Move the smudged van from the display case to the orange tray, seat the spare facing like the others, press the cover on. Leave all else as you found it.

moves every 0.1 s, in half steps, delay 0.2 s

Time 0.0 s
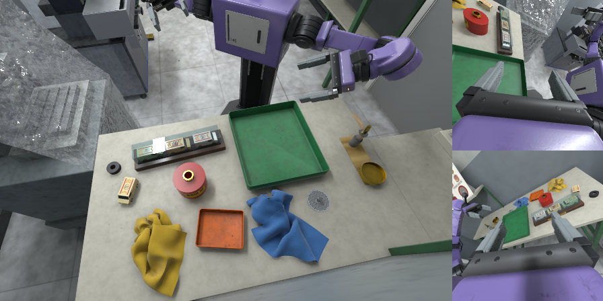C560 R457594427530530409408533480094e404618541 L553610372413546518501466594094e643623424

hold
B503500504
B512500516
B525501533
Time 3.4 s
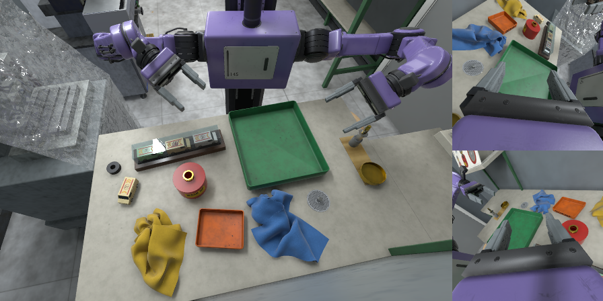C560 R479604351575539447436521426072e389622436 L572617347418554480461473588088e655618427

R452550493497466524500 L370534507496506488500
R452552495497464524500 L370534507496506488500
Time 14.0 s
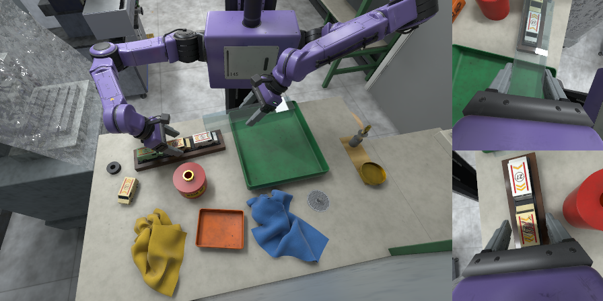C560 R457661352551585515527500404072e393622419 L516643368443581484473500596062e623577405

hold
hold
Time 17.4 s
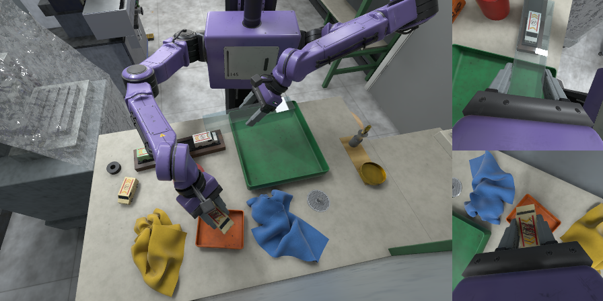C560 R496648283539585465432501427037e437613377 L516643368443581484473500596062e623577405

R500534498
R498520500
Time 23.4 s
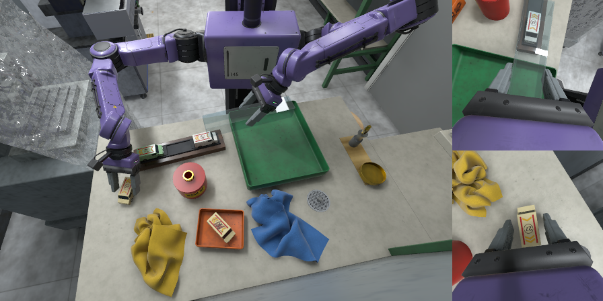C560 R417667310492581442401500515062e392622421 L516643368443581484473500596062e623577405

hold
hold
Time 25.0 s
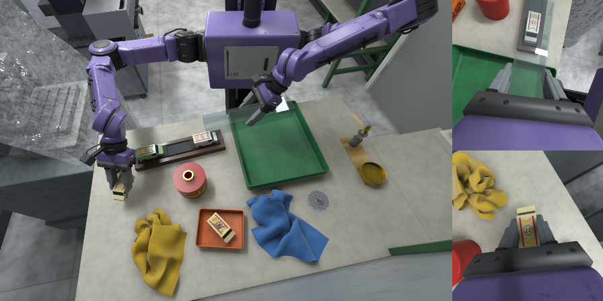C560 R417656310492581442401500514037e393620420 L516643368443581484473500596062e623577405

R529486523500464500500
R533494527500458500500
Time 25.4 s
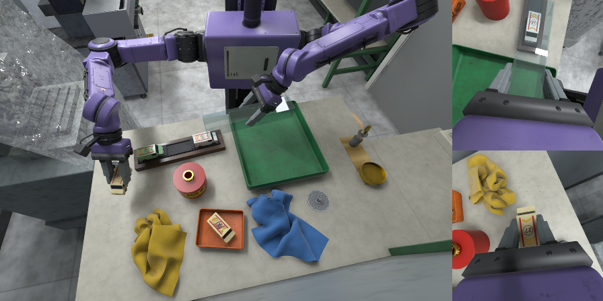C560 R420649312499581441400500501037e392619422 L516643368443581484473500596062e623577405

R537500533500452500500
R537500533500452498500
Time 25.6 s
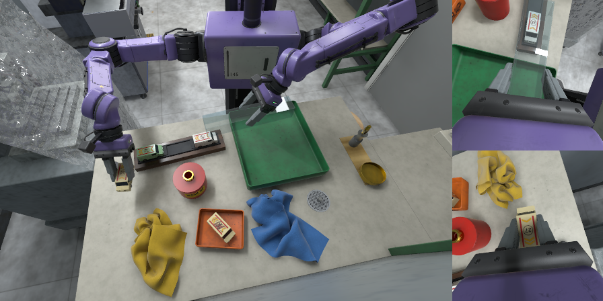C560 R423649314507581441401500488037e391620424 L516643368443581484473500596062e623577405

R537500533500454498500
R535500533500454498500
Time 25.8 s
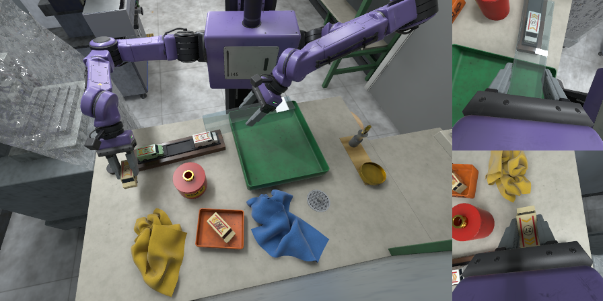C560 R426649317515581443404499474037e391621427 L516643368443581484473500596062e623577405

R535500533500454500500
R535500533502452500500
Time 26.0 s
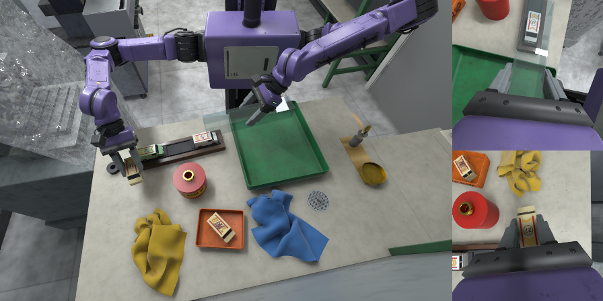C560 R429649320523581445408500461037e390621428 L516643368443581484473500596062e623577405

R535500535502452500500
R535498535502452500500
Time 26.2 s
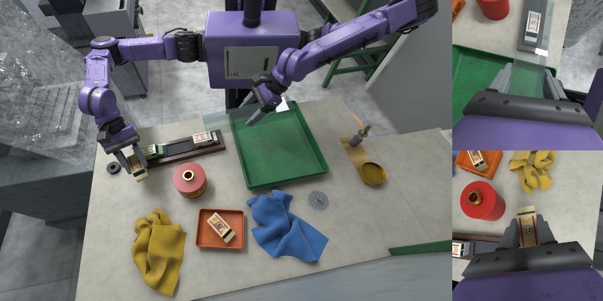C560 R432649323530580449414500448037e390622429 L516643368443581484473500596062e623577405

R535498535500454500500
R535498535500454500500
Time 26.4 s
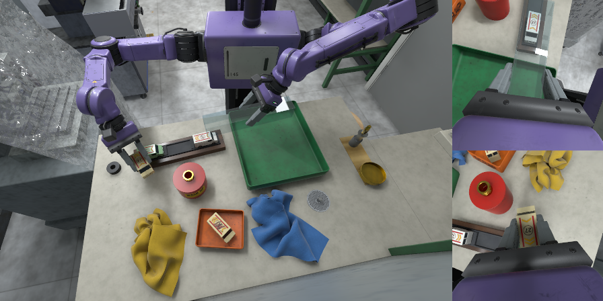C560 R435649326537581454423500437037e390622429 L516643368443581484473500596062e623577405

R535500537500454500500
R535500537500452500500
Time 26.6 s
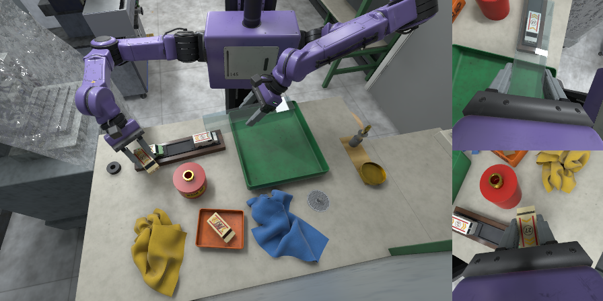C560 R438649329543581460432500427037e390622429 L516643368443581484473500596062e623577405

R533500537500452500500
R533500537500452500500
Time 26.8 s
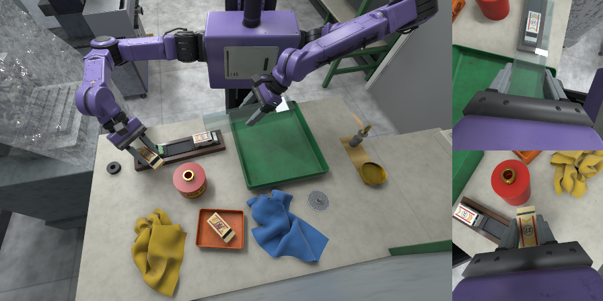C560 R440649331547581464440500420037e390622429 L516643368443581484473500596062e623577405

R531500537502454500500
R533500537502454500500
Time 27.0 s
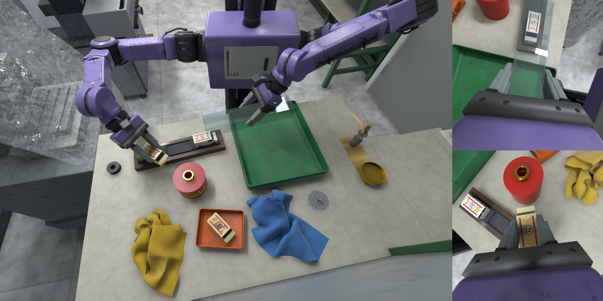C560 R444649335552581473455499411037e390621428 L516643368443581484473500596062e623577405

R531498537502454500500e505498478
R531498537500452500500
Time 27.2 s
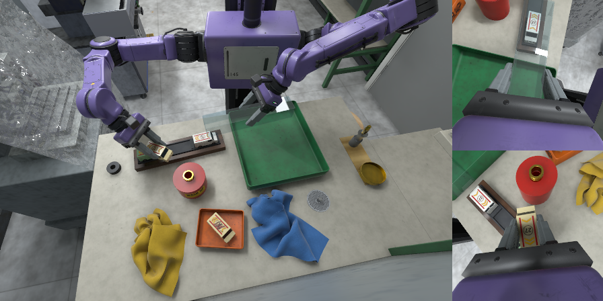C560 R447649338555581481468499405037e391621427 L516643368443581484473500596062e623577405

R529500537500452498500
R529500537500452498500
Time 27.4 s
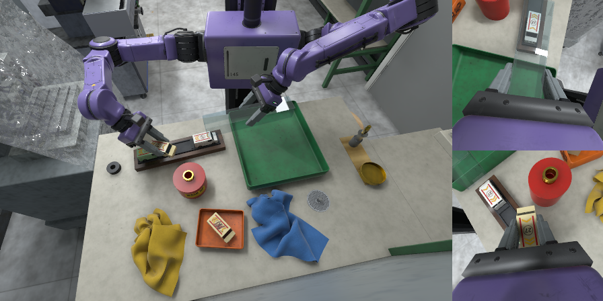C560 R449649341557581489481500402037e391620425 L516643368443581484473500596062e623577405

R529500535500454500500
R527500533500458500500
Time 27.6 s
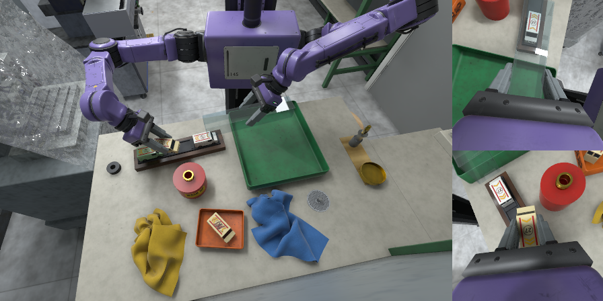C560 R452649345559581497495500400037e392620424 L516643368443581484473500596062e623577405

R523500527500466500500
R517504522502474500500
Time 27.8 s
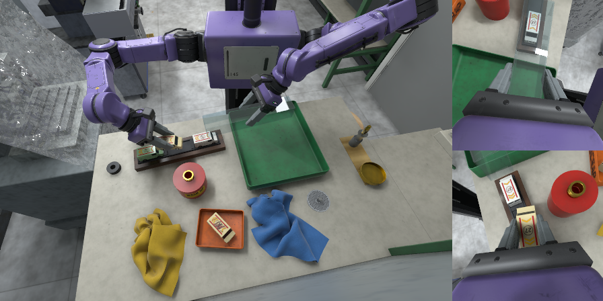C560 R454649348559581505509500400037e392620422 L516643368443581484473500596062e623577405

R508508514
R504514506502492500500
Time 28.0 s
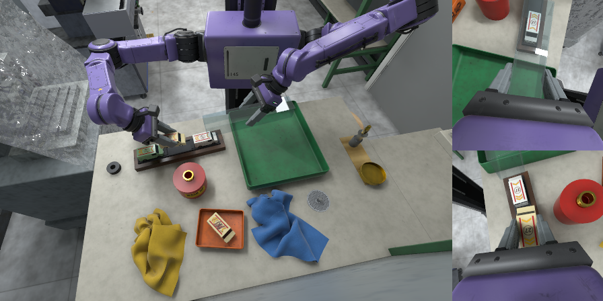C560 R457649350558581512520500402037e393619420 L516643368443581484473500596062e623577405

R500514502500498500500
R500512500
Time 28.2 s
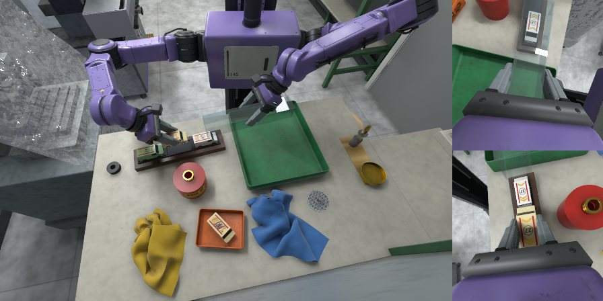C560 R458649352557581515526500403037e393619419 L516643368443581484473500596062e623577405

hold
hold
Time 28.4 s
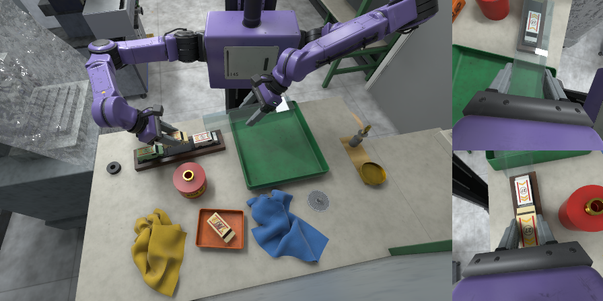C560 R458651352557581516527500404037e393619419 L516643368443581484473500596062e623577405

hold
R500508502
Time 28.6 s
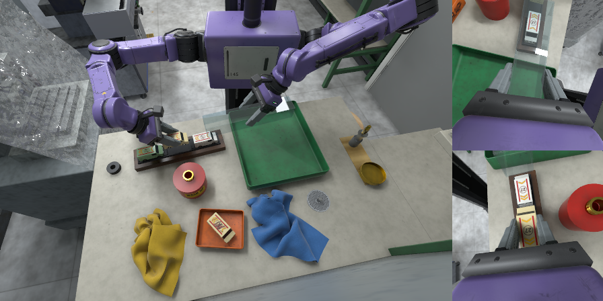C560 R458651352557581516527500404037e393619419 L516643368443581484473500596062e623577405

R502518502
R502530502
R502534502
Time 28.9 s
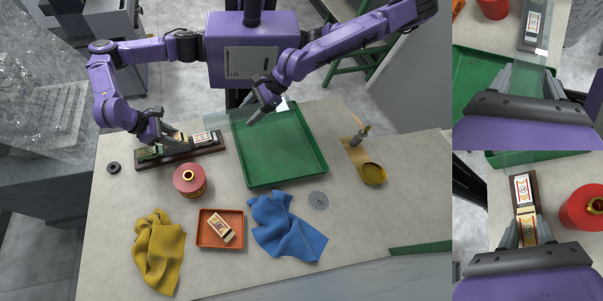C560 R458652352557581516527500404037e393619419 L516643368443581484473500596062e623577405

R502534502
R500530502
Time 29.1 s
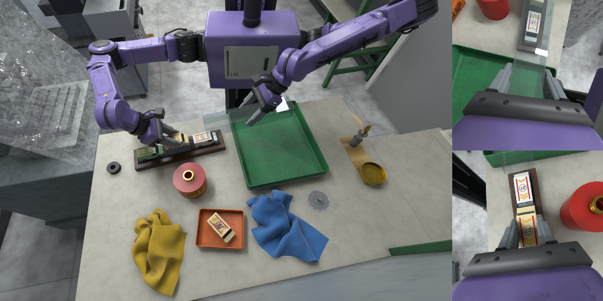C560 R458654352557581516527500404037e393620419 L516643368443581484473500596062e623577405

R500526502
R500522500
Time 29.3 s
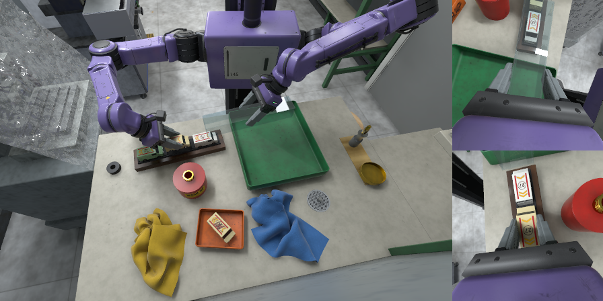C560 R458657352557581516527500404037e393620420 L516643368443581484473500596062e623577405

R500518500
R500514500
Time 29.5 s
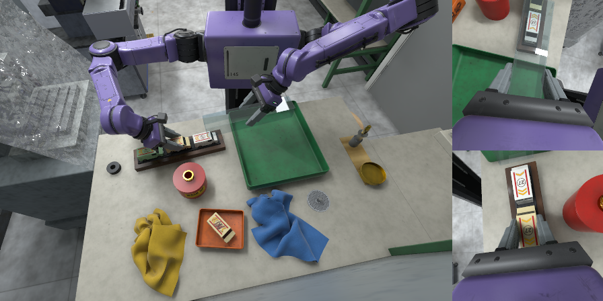C560 R458659352557581516527500404037e393621420 L516643368443581484473500596062e623577405

hold
hold
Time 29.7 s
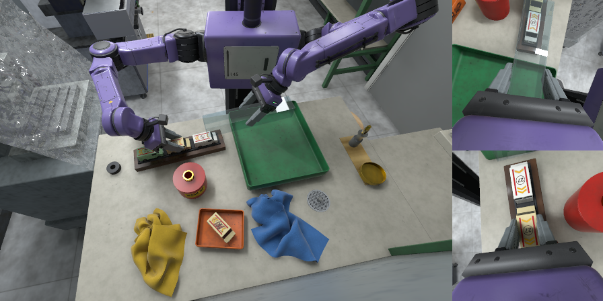C560 R458661352557581516527500404037e393621420 L516643368443581484473500596062e623577405

hold
R500508500500500502523
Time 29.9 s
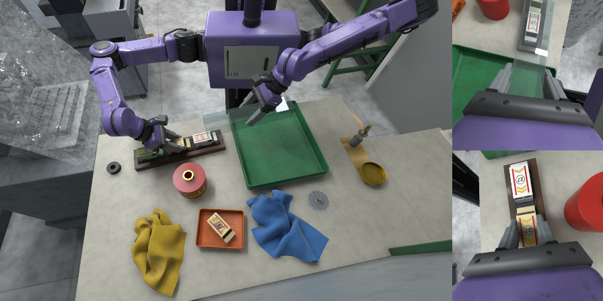C560 R458662352557580516527500404037e393621420 L516643368443581484473500596062e623577405

hold
hold
